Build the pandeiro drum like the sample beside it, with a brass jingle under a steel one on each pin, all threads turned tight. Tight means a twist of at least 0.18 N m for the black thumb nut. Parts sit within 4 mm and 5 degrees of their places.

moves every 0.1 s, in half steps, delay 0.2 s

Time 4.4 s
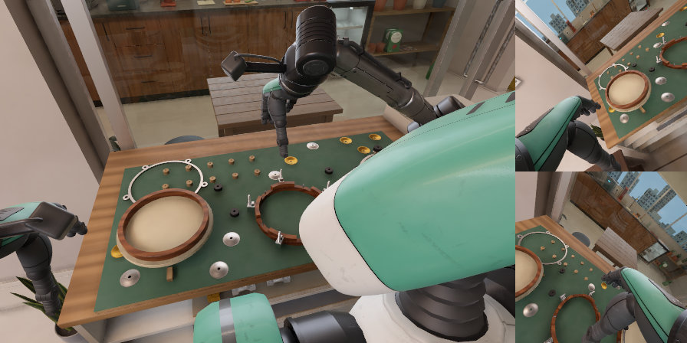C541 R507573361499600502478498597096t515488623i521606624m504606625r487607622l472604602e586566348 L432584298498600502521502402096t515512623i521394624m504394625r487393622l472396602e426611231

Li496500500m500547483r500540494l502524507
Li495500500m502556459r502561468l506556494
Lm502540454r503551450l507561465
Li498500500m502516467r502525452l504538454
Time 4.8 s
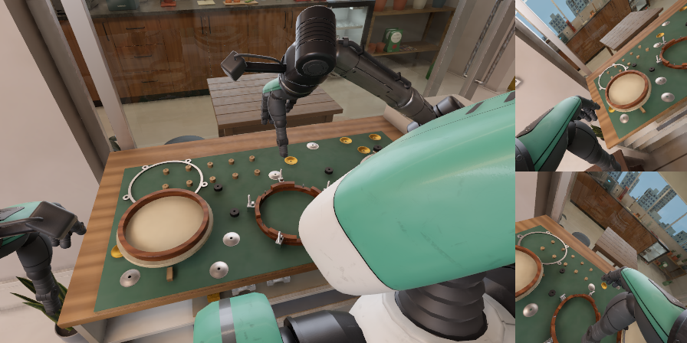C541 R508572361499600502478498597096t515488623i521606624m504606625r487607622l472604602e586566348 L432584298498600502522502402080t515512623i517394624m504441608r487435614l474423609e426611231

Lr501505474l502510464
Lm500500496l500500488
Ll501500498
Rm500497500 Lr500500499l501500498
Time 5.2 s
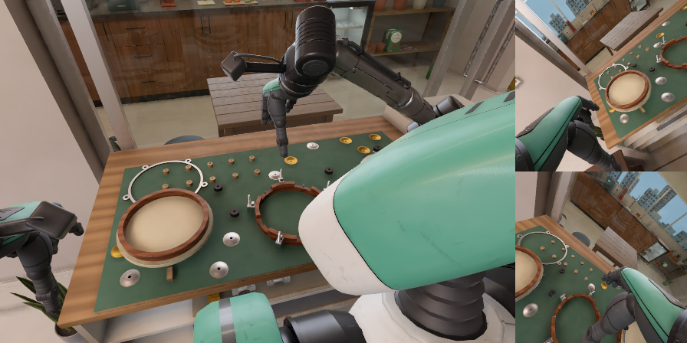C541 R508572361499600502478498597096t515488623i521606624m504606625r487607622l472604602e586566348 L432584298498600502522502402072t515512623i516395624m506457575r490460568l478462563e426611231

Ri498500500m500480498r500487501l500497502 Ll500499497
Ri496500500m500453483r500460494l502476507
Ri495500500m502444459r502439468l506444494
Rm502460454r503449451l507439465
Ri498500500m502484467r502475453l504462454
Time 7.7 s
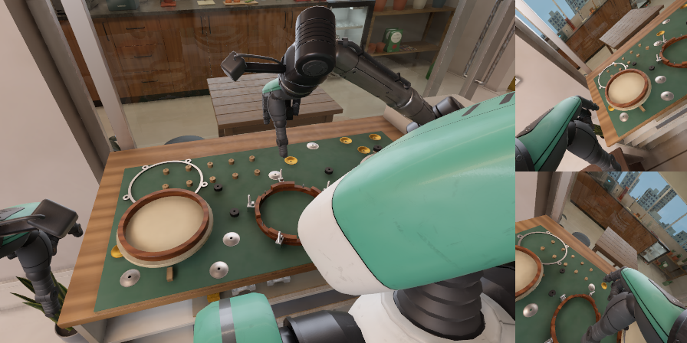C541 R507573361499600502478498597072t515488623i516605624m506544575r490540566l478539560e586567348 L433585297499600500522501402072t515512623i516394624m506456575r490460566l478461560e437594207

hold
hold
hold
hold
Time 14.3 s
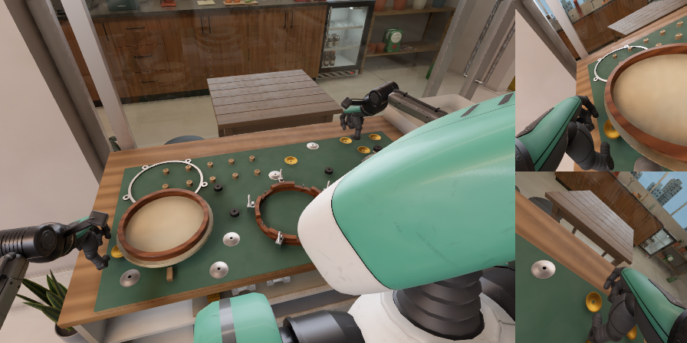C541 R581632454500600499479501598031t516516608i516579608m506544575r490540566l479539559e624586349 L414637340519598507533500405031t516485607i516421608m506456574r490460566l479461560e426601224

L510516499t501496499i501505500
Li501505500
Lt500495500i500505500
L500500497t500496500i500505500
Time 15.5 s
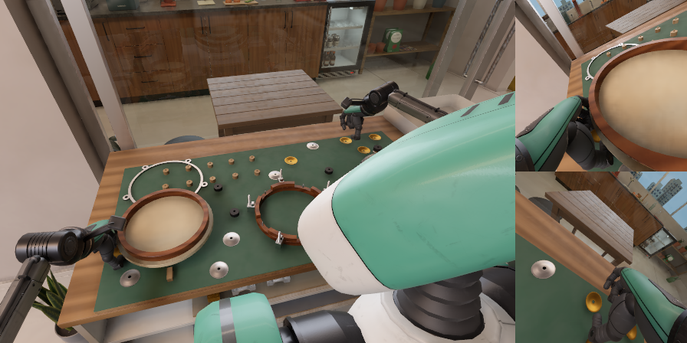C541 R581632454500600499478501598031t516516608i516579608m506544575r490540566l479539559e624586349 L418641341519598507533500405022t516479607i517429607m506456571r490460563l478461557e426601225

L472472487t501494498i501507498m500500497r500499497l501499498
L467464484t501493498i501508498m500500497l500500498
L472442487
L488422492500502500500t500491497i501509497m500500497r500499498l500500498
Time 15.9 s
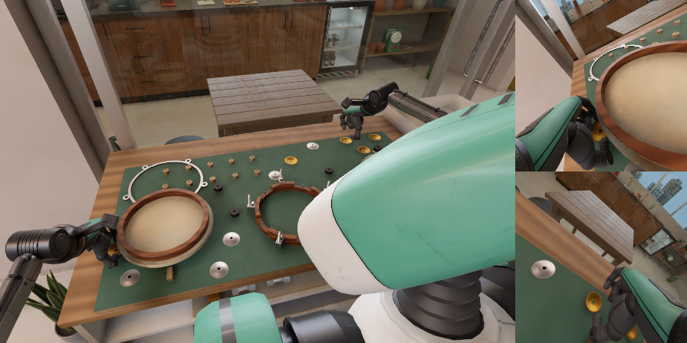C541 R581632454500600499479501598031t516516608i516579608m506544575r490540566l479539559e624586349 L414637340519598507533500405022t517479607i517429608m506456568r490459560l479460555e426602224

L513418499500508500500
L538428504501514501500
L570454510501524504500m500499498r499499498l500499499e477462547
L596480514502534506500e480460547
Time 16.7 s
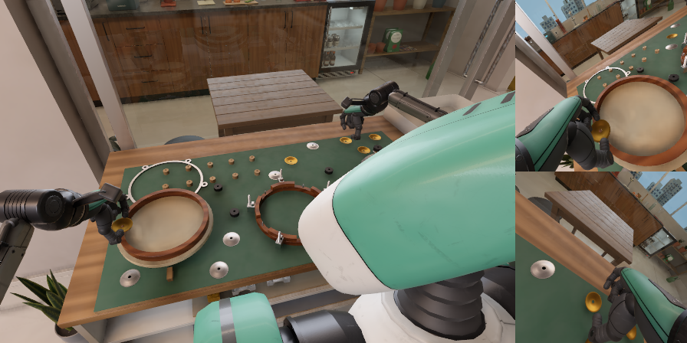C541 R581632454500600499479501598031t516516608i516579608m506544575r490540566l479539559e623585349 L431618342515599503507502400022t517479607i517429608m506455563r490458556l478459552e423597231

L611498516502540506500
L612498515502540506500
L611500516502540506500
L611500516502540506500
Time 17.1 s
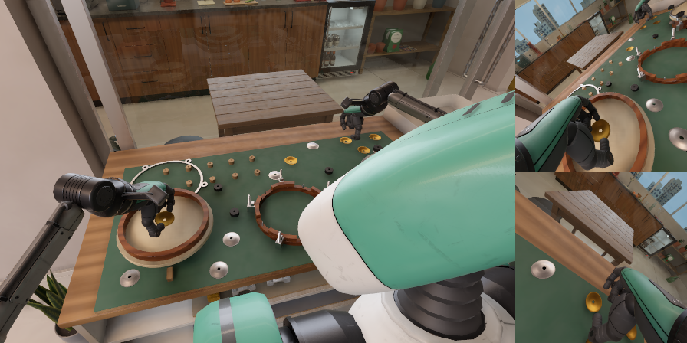C541 R581632454500600499479501598031t516516608i516579608m506544575r490540566l479539559e623586349 L451618346511599501482503402022t517479607i517429608m506455563r490458556l478459552e421594237

L611500516502542506500e494442607
L611500516501540504500e502446613
L611500516501540504500
L611498516502540506500
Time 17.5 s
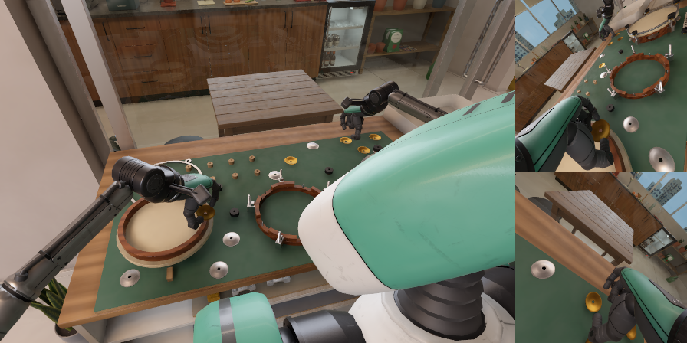C541 R580632454500600499478501598031t516516608i516579608m506544575r490540566l479539559e624586349 L475619350506600499451502413022t517479607i517429608m506455563r490458556l478459552e419583254

L601502514502538506500
L587508511504534504500
L558530508501522501500
L531550502e514512557
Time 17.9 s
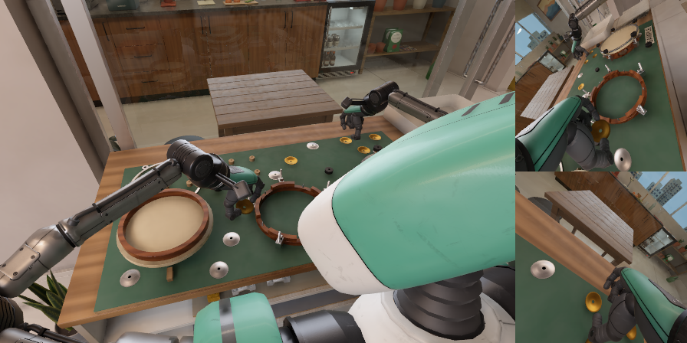C541 R581632454500600499479501598031t516516608i516579608m506544575r490540566l479539559e624586349 L496619354501600499430500429022t517479607i517429608m506455563r490458556l478459552e423574272

L510560499501502499500e508520539
L503556495e505514530
L499534496e508504525
L499514496
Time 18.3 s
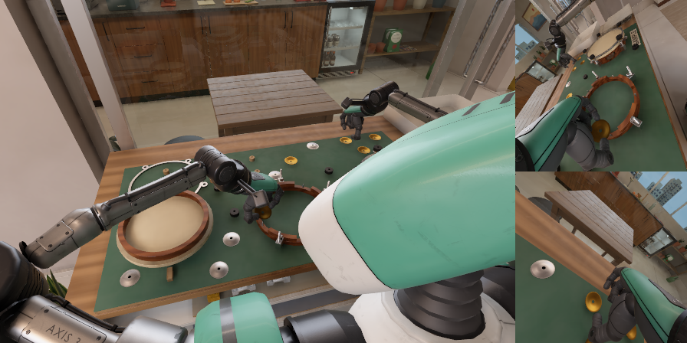C541 R581632454500600499479501598031t516516608i516579608m506544575r490540566l479539559e624586349 L502628355500600500425500434022t517479607i517429608m506455563r490458556l478459552e424575276

L500502497
hold
hold
R487512488
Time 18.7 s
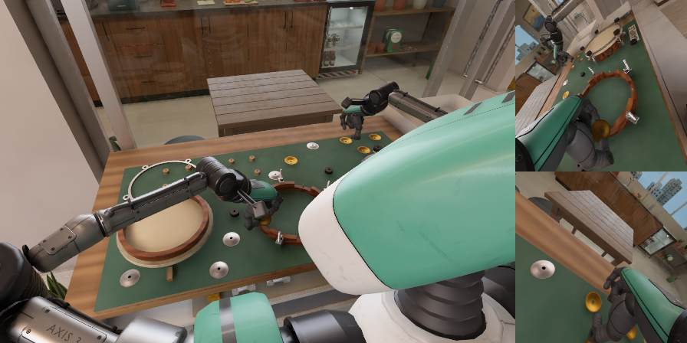C541 R581632454500600499479501598031t516516608i516579608m506544575r490540566l479539559e623586349 L502632355501600500425501434022t517479607i517429608m506455563r490458556l478459552e424575276

R485526489
R482536489
R482534489
R484526488
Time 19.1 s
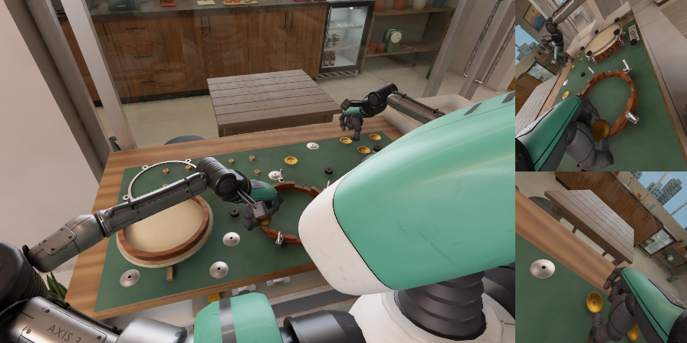C541 R580636455500600499479501598031t516516608i516579608m506544575r490540566l479539559e622587349 L502632355501600500425501434022t517479607i517429608m506455563r490458556l478459552e424575276

R484520485
R484514482
R484508482
R484506479500494500500
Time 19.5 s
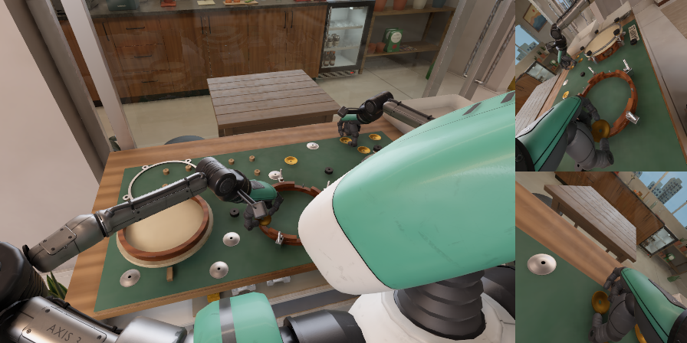C541 R580641456500600499479501598031t516516608i516579608m506544575r490540566l479539559e621589350 L502632355501600500425501434022t517479607i517429608m506455563r490458556l478459552e424575276

hold
Rt500499500
hold
hold
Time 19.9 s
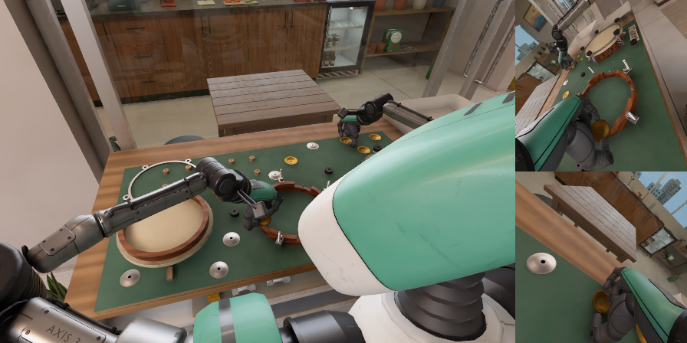C541 R580641456500600500479500598031t516515607i516579608m506544575r490540566l479539559e621590350 L502631355501600500425501434022t517479607i517429608m506455563r490458556l478459552e424575276

Rt501504499i501495500 L500504497493500495500
R484502479 L500508500486500491500
Rt501504499 L500512503482500486500
Rt500505500i500495500 L499514501484500485500e513502539
R481500479t500504500i500495500 L499516499489500488500
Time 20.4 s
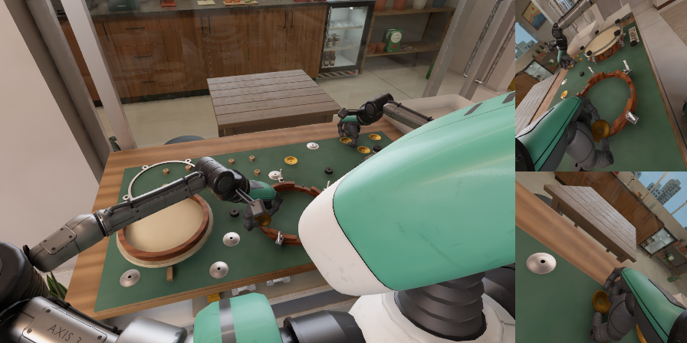C541 R580641456500600500479500598026t516518607i517576607m506544575r490540566l479539559e621590350 L502632355505600494425500434022t517479607i517429608m506455563r490458556l478459552e424576277

Ri500495500 L499516499495500494500
Rt500497500i500500501 L500516497
Rt500500499i500498499m500500499r500500499 L500518497t499494498i501507497l500500499e512498532
Rt500502499i500497499m500500497r500500497l500500498 L499514496t500498499i501503499l500500499
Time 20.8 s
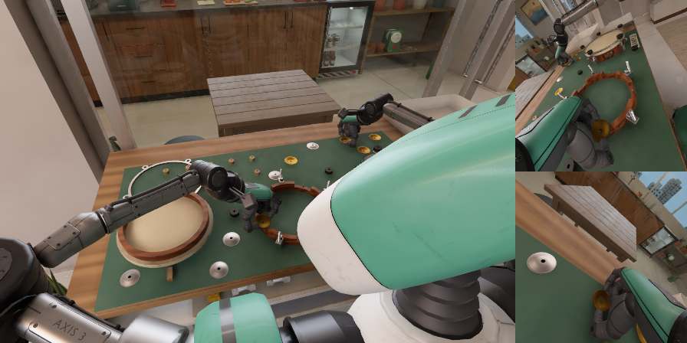C541 R580641456500600499479501598022t516521607i517573607m506544575r490540566l479539559e622590350 L502635356512599488425501434022t517479607i517429608m506455563r490458556l478459552e424576278

R483498481t500504499 L499508496t500501500i500499500l500500501
R481490479500492500500t501504499i501496499m500500497r500500497l501500497 Lt500502500l500500501
R481476479t501504499i501495499m500500497r500500497 L500498497t500503500i500498500
R480454478t501505499m500500497l501501498 L500480497501502501500t500503500i500497500
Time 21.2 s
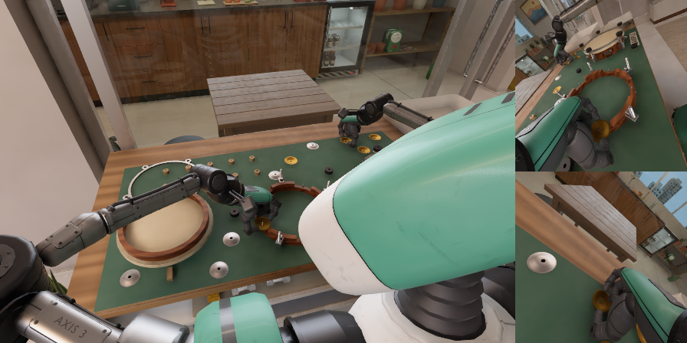C541 R580641456500600499479501598022t516521606i517572607m506544572r490540564l478539558e621590350 L502638356512598487425501434022t517479607i517429608m506455563r490458556l478459551e424576278

R476438470t500506499i500494499m500500497r500501497l500501498 L496460496501506501500t499505502i499493500m500501502r500501501l501500501
R465444448i501493498m500500497l500501498e480480504 L483452478505516503500t499504501m500501505r500501504l500500503
R447464422t500507498i501492497m500500497r500501498l500500498e500484500 L466456455508526503500m500502507l501502505
R432482405501492499500t500508498i501491497m500500497r500501498l500501498e504492499 L447472432510530505500m500501507r500501507l500501503
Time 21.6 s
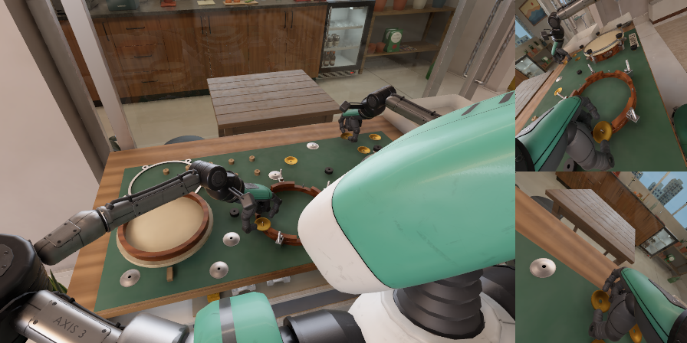C541 R579632454500600499478501598021t517521607i517572608m506544568r490541560l479540555e625585349 L502633356511599488423501436030t516484608i516424608m506456564r490458557l478459552e424575276

R431492404e497500503 L434488417508532506500m500500506
R435496408500496500500t500509497m500501498r500501498l500501498e491498502 L426496411508534506500r500501505l501500502
R435502408499496501500 L427502409508534506500t500499500r500500502l501500502
R435500408499494501500 L437510420507532505500m500500501
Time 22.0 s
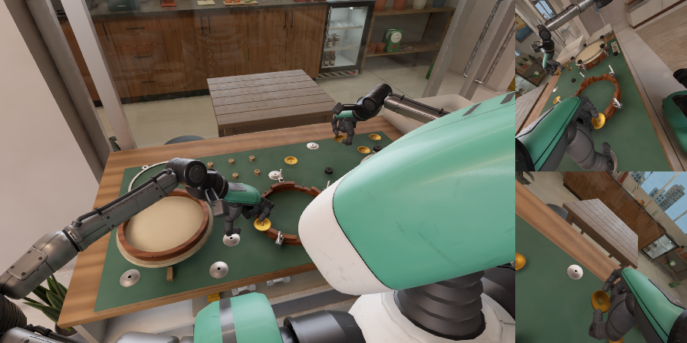C541 R568629439501600500474500597021t517521607i517571608m506544565r490542558l478541553e631582346 L492627345506600493413502451032t516486608i516421608m506457572r490459564l478460556e420579264

R436504407m500500499r499501498 L449520433507528505500m500500501l500500502
R437502408499496499500 L466534455504524504500
R436502410499494499500 L480542475503518503500
R436502410500494500500e461498519 L494532487500512503500l501501501
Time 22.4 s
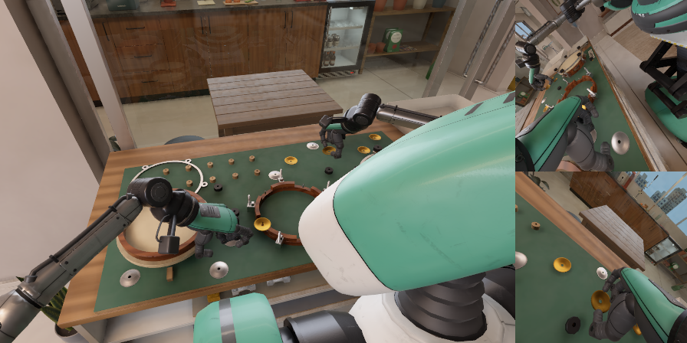C541 R553629419500600500471500596022t517521607i517571608m506545563r490542556l478541551e634581344 L478630329501600499404501473031t516485608i516421608m506457574r490460566l478460559e420589245

R437504411499494501500e462496518
R441504416500494500500 L502502496
R449508425
R460514440
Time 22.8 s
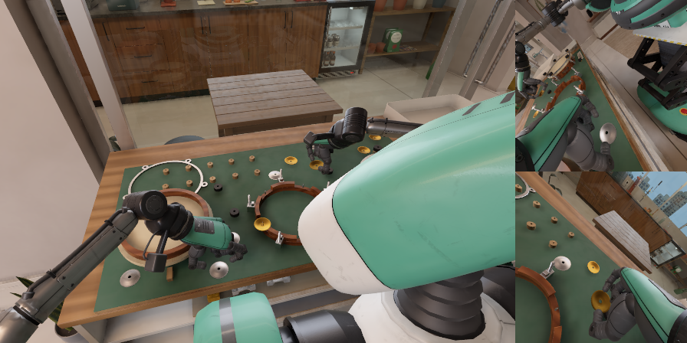C541 R541629404500600501468499595022t517521607i517571608m506545563r490543556l478541551e631579345 L477635327499600499402499480031t516485608i516421608m506457574r490460566l479461560e420590244

R471518456497498500500
R486514475
R495506488
hold
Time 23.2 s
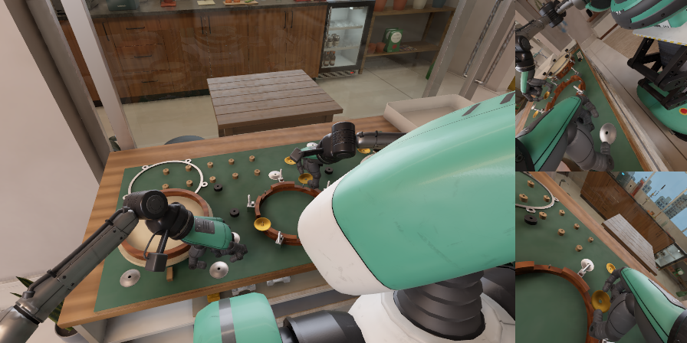C541 R532632392500600500466500594022t517521607i517571608m506545563r490543556l478541551e626580347 L477635327499600499402499480031t516485608i516421608m506457574r490460566l479461560e420590245

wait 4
L499502496
hold
hold
hold
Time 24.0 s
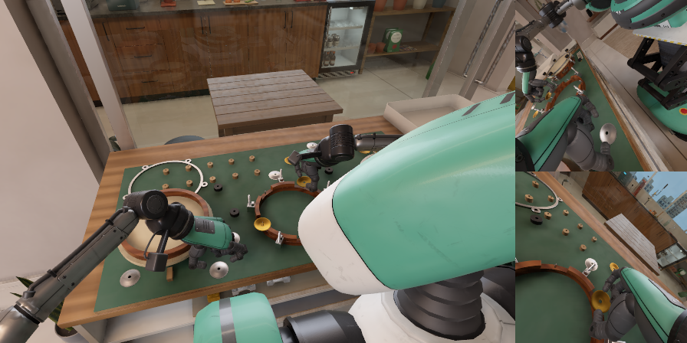C541 R532632391500600500466500594022t517521607i517571608m506545563r490543556l478541551e626580347 L477635327499600499402499480031t516485608i516421608m506457574r490460566l479461560e420590245

L499516496
L497534497
L497538497
L499530496
L500520494
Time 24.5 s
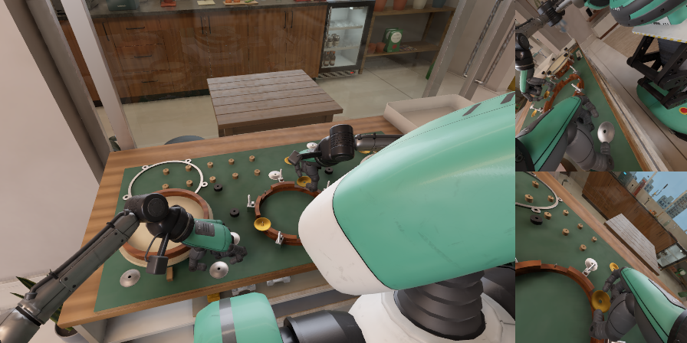C541 R532632391500600500466500594022t517521607i517571608m506545563r490543556l478541551e626580347 L476639328499600499402499480031t516485608i516421608m506457574r490460566l479461560e420591245

L500512494
hold
L500510494
Lt500501501
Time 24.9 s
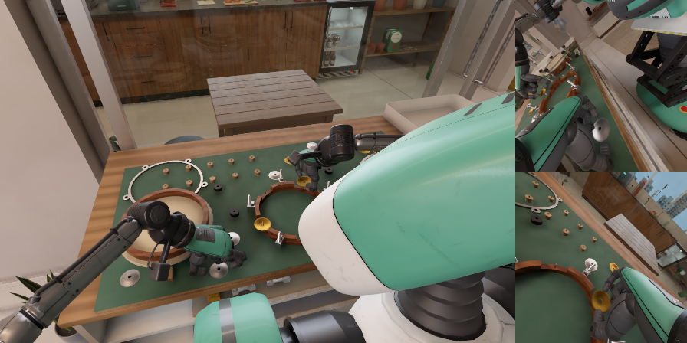C541 R532632391500600500466500594022t517521607i517571608m506545563r490543556l478541551e626580347 L476642328499600500402499480031t516484607i516421607m506457574r490460566l479461560e420591244

hold
Li500501502
R500502500500500503500 Lt501496499i501506500
R499506501497500511500 L502506496
R500512503496500514500 L502506496499502499500
R500514500498500513500 L499504496t501495500
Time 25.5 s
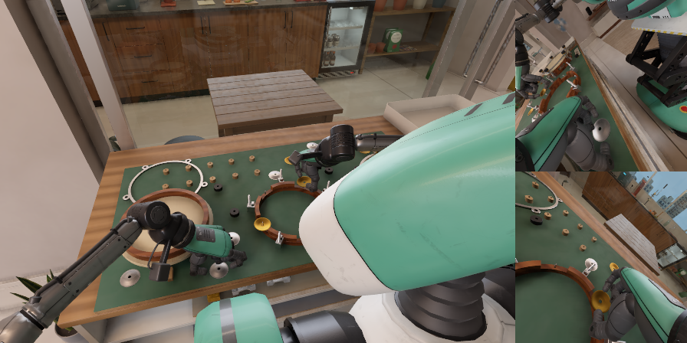C541 R532632391499600500466500594022t517521607i517571608m506545563r490543556l478541551e626580347 L476642328499600500402499480030t516484607i516422607m506457574r490460566l479461560e420591244

R499516499500500508500 Li500505501
R500518497 Lt500497500
R500518497t500504499i501495499 Lt500498500i501505501
R500512497t501500500i500499500 Lt499503500i500501500
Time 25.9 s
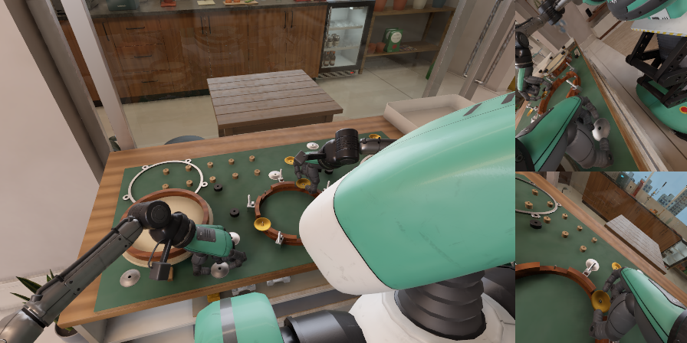C541 R532635392491600498466499594022t517521607i517571608m506545563r490543556l478541551e630583346 L477642328500600499402500480022t517478607i516426608m506457574r490460566l479461560e420591245

Rt500499500i500501500 Lt500500499i501503499m500500499r500500499l500500499
Rt500498500i500502500 Lt500499499i500504499m500500497r500500497l500500498
R500490497t499497500i500503500 L498498494t500497499l500500497
R502472496t499494501i499507500m500499504r500498503l500499503e484492506 L499488496500498500500t500497500i500504500m500500497r500500497
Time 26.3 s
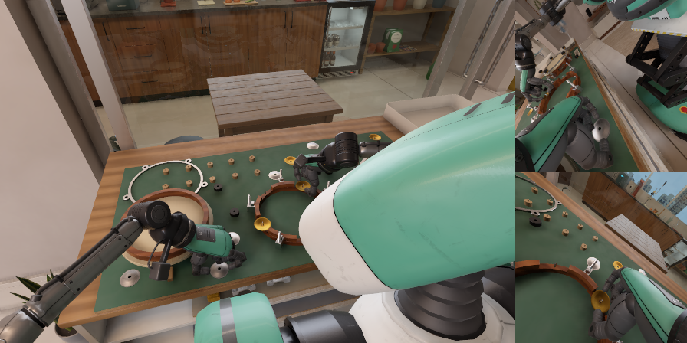C541 R531637392491600498466499594023t517520607i517572608m506545563r490543556l478541551e630584346 L477642328500600499402500480022t516479606i517427607m506456573r490460565l479461559e420591245

R504446499m500500506r500498506e483478505 L501468499500492500500m500500497r500499498l500499498
R508422500m500500506r500499504l501497504 L506446500500484500500t501496500i501505499r500499498l500499498
R525424516499500499500m500500506r500500502l501499504 L516442512500476500500t501495499m500500497r500499498
R553454539500500497500m500499505r500500502l501499504 L534456532500470500500t501494498i501506498r500499498l500499498
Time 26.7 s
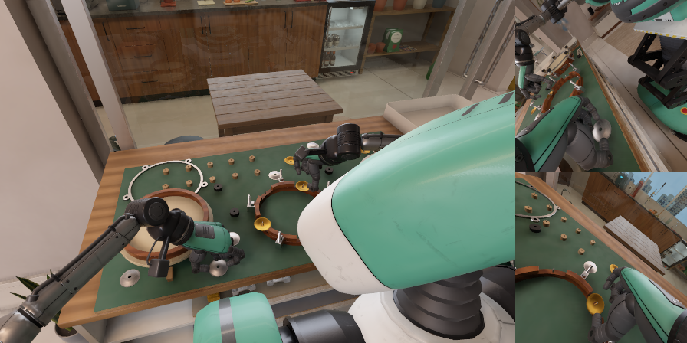C541 R532627393491600498466499594032t516515608i516579608m506544568r490541561l478540554e630579346 L477636328500600499403499475022t516479607i517428608m506456569r490459562l478460556e420591244

R577484560500500497500m500499504 L549474552500466500500t500492498i501506498m500500497r500499498l500499498
R588500569500500497500r500500502 L560486562500464500500i501507498m500499498r500499498l500499498
R588502569500500497500m500500501r500500502l500500502e516516494 L563494565501462499500t500491497i501508497m500499498r500499497l500499498
R585500566502500496500r500500502e506508498 L563500565501462499500
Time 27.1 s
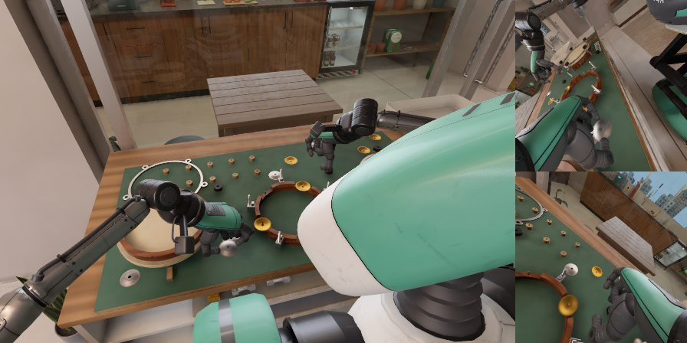C541 R545621403493600498466499594031t516514608i516579608m506543574r490541563l479539558e637579342 L485630338500600499411499454022t517479607i517428608m506456566r490458559l478459554e419585253

R587500565502500496500r500500502 L557504561501464499500m500499498l500500498
R587500565502500496500 L551504551501466499500
R587504565502500496500r500499501 L542510541501472499500
R584500564 L533516535503480500500
